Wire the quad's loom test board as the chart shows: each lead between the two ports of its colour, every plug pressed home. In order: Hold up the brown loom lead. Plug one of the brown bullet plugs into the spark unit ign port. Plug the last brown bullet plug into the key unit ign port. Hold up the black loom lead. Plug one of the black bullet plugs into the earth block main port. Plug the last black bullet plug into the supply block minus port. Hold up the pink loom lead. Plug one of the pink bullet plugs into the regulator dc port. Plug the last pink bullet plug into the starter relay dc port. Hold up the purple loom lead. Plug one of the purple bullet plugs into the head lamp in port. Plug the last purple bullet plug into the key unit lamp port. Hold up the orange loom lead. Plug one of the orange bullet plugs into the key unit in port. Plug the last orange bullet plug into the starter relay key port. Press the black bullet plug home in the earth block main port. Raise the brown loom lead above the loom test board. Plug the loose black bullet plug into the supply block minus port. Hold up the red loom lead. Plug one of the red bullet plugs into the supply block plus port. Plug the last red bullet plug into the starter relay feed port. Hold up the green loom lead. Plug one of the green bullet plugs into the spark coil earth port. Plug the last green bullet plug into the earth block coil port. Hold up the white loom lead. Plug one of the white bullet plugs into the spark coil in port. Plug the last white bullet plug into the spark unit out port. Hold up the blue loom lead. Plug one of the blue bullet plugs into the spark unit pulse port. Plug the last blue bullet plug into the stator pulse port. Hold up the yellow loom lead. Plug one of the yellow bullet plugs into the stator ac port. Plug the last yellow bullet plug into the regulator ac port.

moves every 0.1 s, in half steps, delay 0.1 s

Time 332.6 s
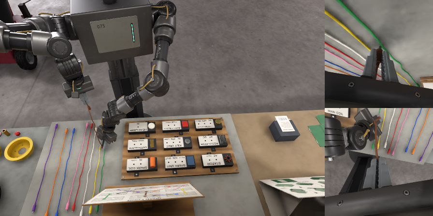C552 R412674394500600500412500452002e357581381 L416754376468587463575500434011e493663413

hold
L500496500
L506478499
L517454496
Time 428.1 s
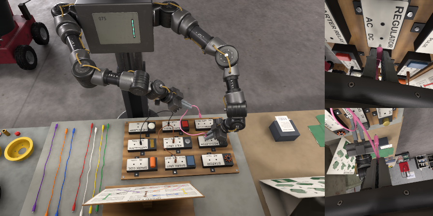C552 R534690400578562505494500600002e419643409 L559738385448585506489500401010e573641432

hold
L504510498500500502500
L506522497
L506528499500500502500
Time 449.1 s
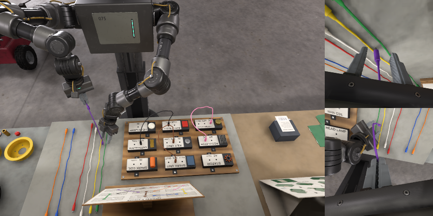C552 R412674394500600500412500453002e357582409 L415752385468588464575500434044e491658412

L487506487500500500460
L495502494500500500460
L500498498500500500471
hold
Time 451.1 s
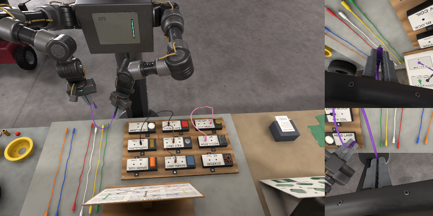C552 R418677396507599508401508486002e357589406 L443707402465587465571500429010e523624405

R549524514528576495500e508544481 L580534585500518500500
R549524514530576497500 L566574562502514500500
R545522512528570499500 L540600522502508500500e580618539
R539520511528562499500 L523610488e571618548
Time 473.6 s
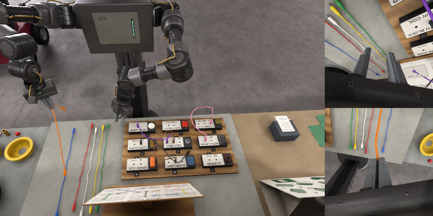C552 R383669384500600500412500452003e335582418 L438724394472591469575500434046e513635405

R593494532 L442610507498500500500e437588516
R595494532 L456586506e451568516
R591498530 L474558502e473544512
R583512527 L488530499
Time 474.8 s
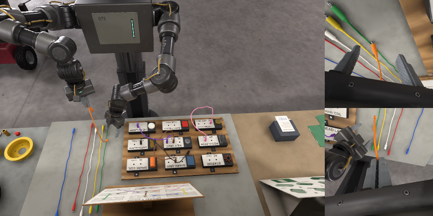C552 R412678394500600500412500452003e356586408 L427743395472591468575500434070e502650408

R502480500
R500484500
R498486500
hold
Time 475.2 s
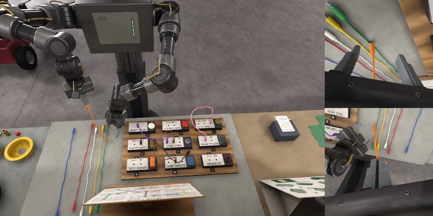C552 R412675394500600500412500452003e356583409 L427743395472591468575500434070e502650408

R500496500
hold
hold
hold
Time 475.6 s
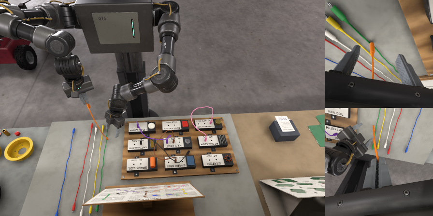C552 R412674394500600500412500452003e356583409 L427743395472591468575500434070e502650408

hold
hold
hold
hold
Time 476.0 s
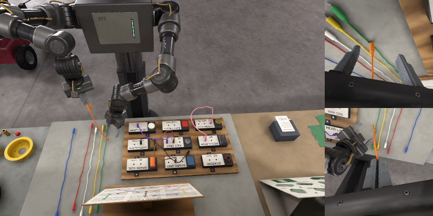C552 R412674394500600500412500452003e356583409 L427743395472591468575500434070e502650408

hold
hold
hold
hold
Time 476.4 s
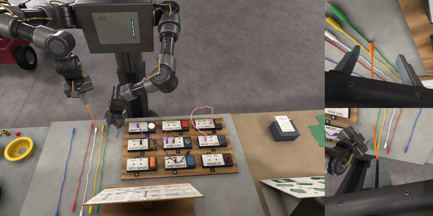C552 R412674394500600500412500452003e356583409 L427743395472591468575500434070e502650408

hold
hold
hold
hold
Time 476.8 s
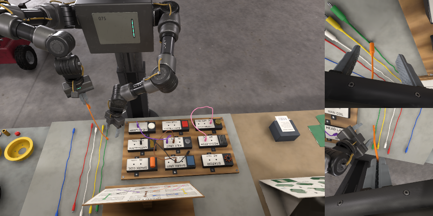C552 R412674394500600500412500452003e356583409 L427743395472591468575500434070e502650408

hold
hold
L490518501506500495474
L478536498511500491500
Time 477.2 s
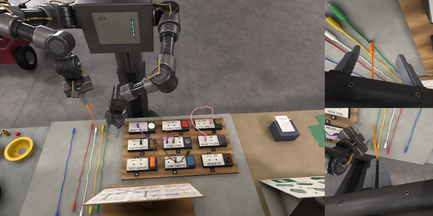C552 R412674394500600500412500452003e356583409 L427744395473591469575500434070e501651408

L467544493513502489500
L465540485511502489500
L468528481
L476518480502500498460
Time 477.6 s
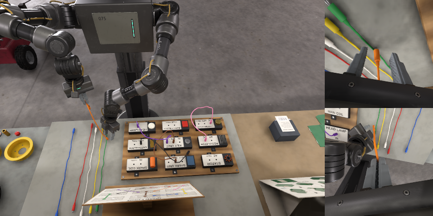C552 R412674394500600500412500452003e356583409 L420753392479595477574500433044e488655411

L489508487500500500460
L495502494500500500470
hold
hold
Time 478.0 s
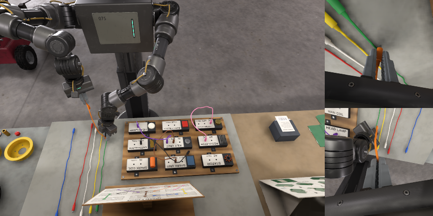C552 R412674394500600500412500452003e356583409 L418754390479595477574500433010e486656412

hold
L502496500
L512480499
L526458498e528466481
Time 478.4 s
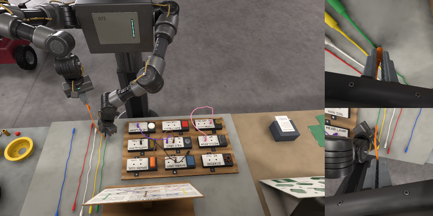C552 R412674394500600500412500452003e356583409 L419752390479595477574500433010e487655412

L542430496e548446474
L554408495e564430470
L564390494e574416471
L570382494e578410477
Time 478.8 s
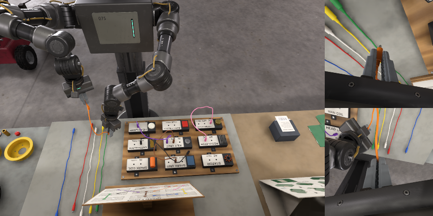C552 R412674394500600500412500452003e356583409 L429735389479595476574500433010e499642406

L572378493e579408485
R502500500500502500500 L572380493e576406493
R516502499498514498500 L574382495502502500500
R532506495497530494500 L580386495502506500500
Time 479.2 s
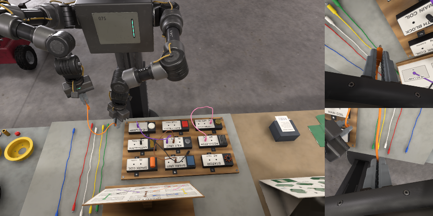C552 R413674394501600499410500456003e357583409 L444710388479595476574500433010e516623404

R555510491495550488500 L596404497504518500500
R575512489494566482500 L614428500506532501500
R589514486496578478500 L629456504506546503500e645472549
R595516485498582476500 L635480508507554505500e648492561
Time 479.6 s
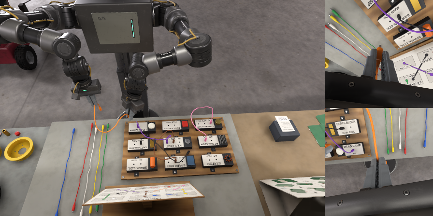C552 R427677391510599494401510498003e362589405 L466694388474595484559502419010e542612411

R595516485502586474500 L638494512505560510500e641504572
R595514485503586472500 L638498512503562512500e625506577
R593514486505584469500 L635498510499562514500e605506577
R591514486507582469500 L635498510499560514500e585500571
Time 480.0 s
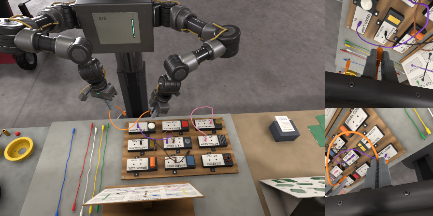C552 R447680388523596486420527554003e372597401 L494693390463593499519507402010e568613426

R591516486511582467500 L636500512497560516500
R593516486515580465500 L631506510496558518500
R593514486517580462500e543550490 L623530507494554521500
R593514486519578462500e548548494 L605560503494548521500
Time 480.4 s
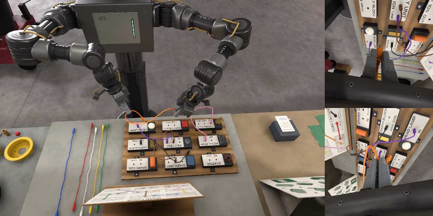C552 R466683385536591478472533590003e381607399 L522695392453587514478504403010e579614437

R591514484522576460500e550552495 L566598498495532512500
R591514484524574458500 L525622492496516504500
R583512484524570460500 L497628486498506500500
R575510487525562462500 L482620482
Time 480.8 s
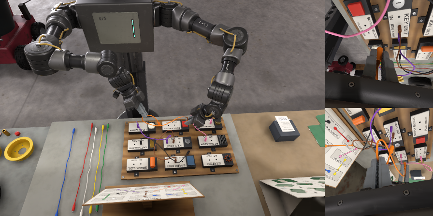C552 R485686382547583471529516594003e391618398 L530718391450584520463501407010e575626432

R557508491519546470500 L471602472
R540506494512530481500 L465582465
R518502498505514489500 L465558465
R504500500 L471540472
